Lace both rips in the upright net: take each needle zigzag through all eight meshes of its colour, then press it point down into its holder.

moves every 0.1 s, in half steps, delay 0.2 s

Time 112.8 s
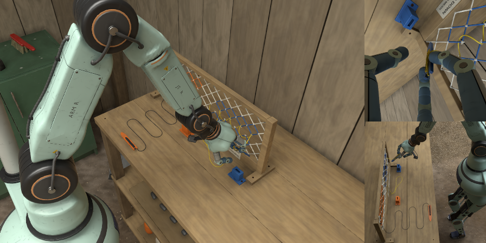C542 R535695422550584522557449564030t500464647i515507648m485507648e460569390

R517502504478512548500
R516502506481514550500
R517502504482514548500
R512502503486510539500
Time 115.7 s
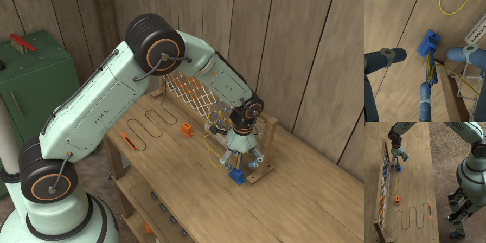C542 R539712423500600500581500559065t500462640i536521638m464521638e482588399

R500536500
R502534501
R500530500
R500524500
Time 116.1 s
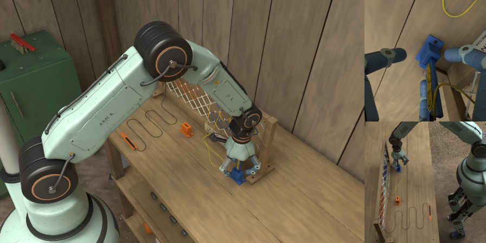C542 R539721423500600500580500559060t500462640i533519639m467519639e485593401

R500522500
R498522499
R498526499
R498530499
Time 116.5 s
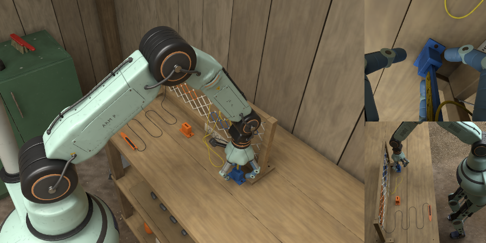C542 R539726423500600500580500559060t500462640i533519639m467519639e487596402

R498532499
hold
R496534499
hold
hold
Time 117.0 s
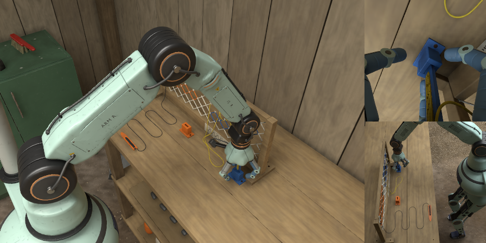C542 R539726423501600501580498559060t500462640i533519639m467519639e487597402

R497512498t500502498i495497494m505497494
R497490498t500505494
R500470500i495497494m504498494
R500454500
R500458500t500501498
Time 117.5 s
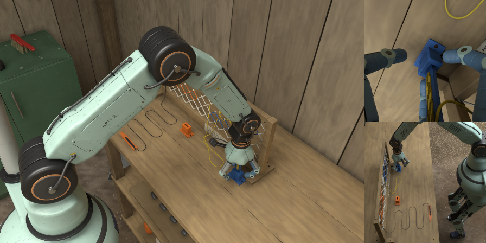C542 R539726423500600500580500559056t500463639i531518637m469518637e487596401

R498472499
R500486500t500500503i497498499m504498499
Rt500499502i501500500m501500500
Rt500501500i500500499m501499500
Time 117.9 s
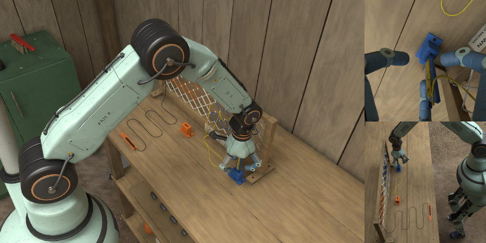C542 R539717423500600500580500559048t500467633i527516633m472516633e483591400

Rt500501497i502501500m499501500
Rt500502500i496498502m504498502
Rt500509499i496498502m504498502
Ri496498502
Ri496498502m504497502
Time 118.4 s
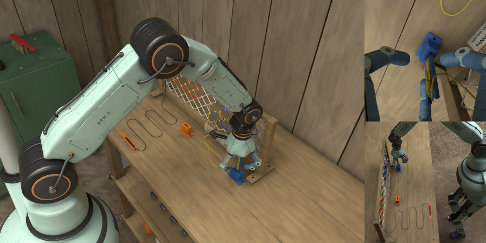C542 R539716423500600500580500559047t500468634i527515632m474516633e483591400

Ri496498502m504497502
hold
Ri496498501m504498501
Ri496498501m504498501
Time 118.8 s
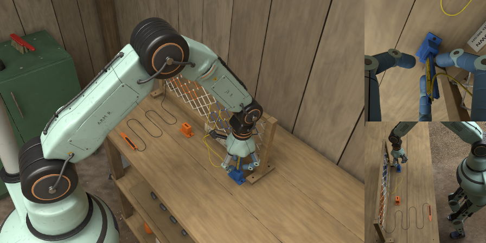C542 R539716423500600500580500559033t500476633i522513635m478513636e483591400

Ri496498501m504498501
Ri496498501m504498501
Rt500500501i496498501m504498501
Ri496497501m504498501
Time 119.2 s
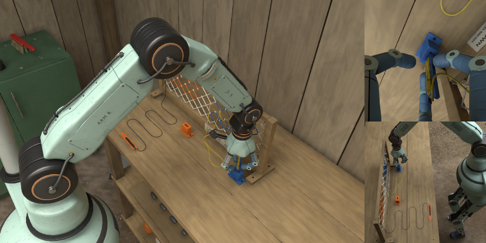C542 R539716423500600500580500559027t500477633i518511637m483510637e483591400

Ri496497501m504497501
R500500500i498498501m502498501
R500498500
R498494499i497499501m503500501
R498494499i497500500
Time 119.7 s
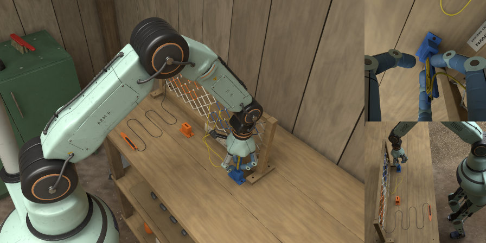C542 R539716423500600500580500559023t500477634i516508639m485508640e483590400

R500496500
R500496500i497499499
R500498500
hold
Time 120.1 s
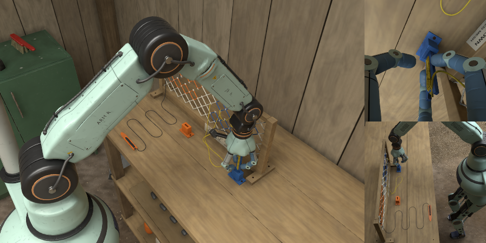C542 R539715423500600500580500559023t500477634i516509641m485509642e483590400

hold
R500490500t500499502i498499499m502499499
R498480499t500500501i499500500m501500500
R497460498t500499501i501501500m499501500
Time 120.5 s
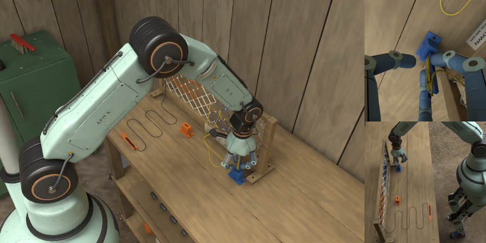C542 R539715423500600500580500559023t500477634i516509641m485509642e483590400

R495442497t500498503i503502499m497502499
R490430493t500495506i505503499m495503499
R480428487500496500500t500483510i519511495m482511493
R459436478500484500500t500480508i519511500m481511499
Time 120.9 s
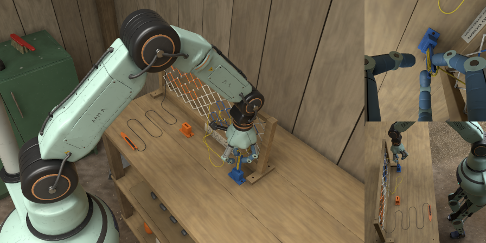C542 R538705423500600500580500559027t500475637i517510641m483510642e479585398

R435446471500468500500t500485505i513508500m486508500
R411468472497438501500t500494502i504503501m494503502
R394490475497408501500t500502498i499500500m500500501
R388502476499396502500t500506494i499499500m501499500
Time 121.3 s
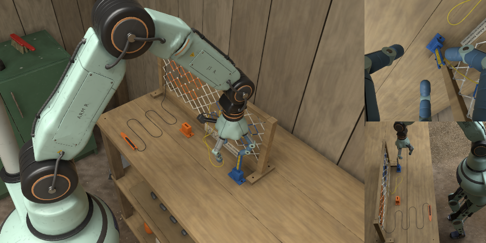C542 R530692418501600501572499569065t500457646i534520640m466519639e467574393

R384504476499390502500t500506493
R386504477497390501500m501499499
R389504479497394501500t500501498
R411502482499416502500i499500500
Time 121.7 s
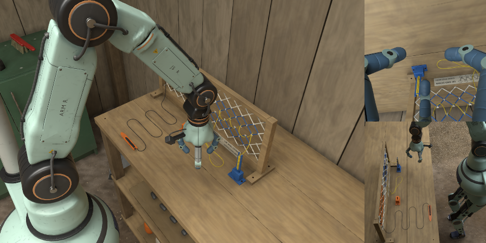C542 R502691412501600500494500600061t500462641i534519640m466519640e452564388

R441502487499442502500
R471502493499470502500
hold
R500500500
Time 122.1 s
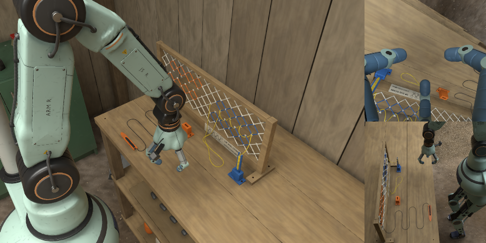C542 R485692409501600500442501581060t500462640i533519640m467519639e439559383

hold
R500500500500500500500
hold
hold
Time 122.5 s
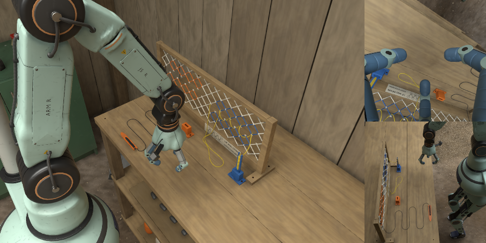C542 R485692408500600500441500581060t500462640i533519640m467519639e439559383

B500504500
B500509500
B501514500
B501518500
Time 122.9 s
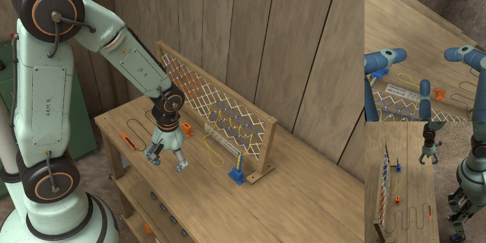C542 R484692409500600500441500581060t500462640i533519640m467519639e439559384

B500522500
B500525500
B501529500
B501532500
